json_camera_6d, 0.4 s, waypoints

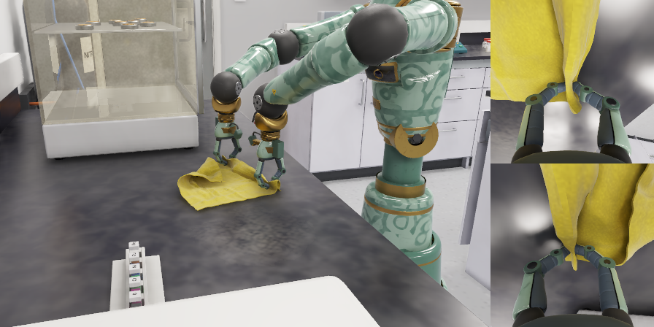R -42 -3 1055, 0 95 33, -86 17 -49, 0, tips 0 -6 94, 0 4 94. L 49 44 922, 1 94 33, 86 -18 48, 0, tips 0 4 93, 0 -6 93. Camera 355, 0 -94 -33
{"right": {"position": [-0.042, -0.003, 1.055], "rotation": [0.517, 0.279, -0.809, -0.856, 0.169, -0.489], "gripper": 0.000, "thumb": [0.000, -0.006, 0.094], "index": [0.000, 0.004, 0.094]}, "left": {"position": [0.049, 0.044, 0.922], "rotation": [-0.515, -0.283, 0.809, 0.857, -0.176, 0.484], "gripper": 0.000, "thumb": [0.000, 0.004, 0.093], "index": [0.000, -0.006, 0.093]}}

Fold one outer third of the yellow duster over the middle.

{"right": {"position": [-0.040, -0.046, 1.040], "rotation": [0.390, 0.302, -0.870, -0.921, 0.130, -0.368], "gripper": 0.000, "thumb": [0.000, 0.015, 0.079], "index": [0.000, -0.026, 0.066]}, "left": {"position": [0.028, 0.003, 0.897], "rotation": [-0.388, -0.309, 0.868, 0.922, -0.132, 0.365], "gripper": 0.000, "thumb": [0.000, -0.016, 0.079], "index": [0.000, 0.023, 0.069]}}
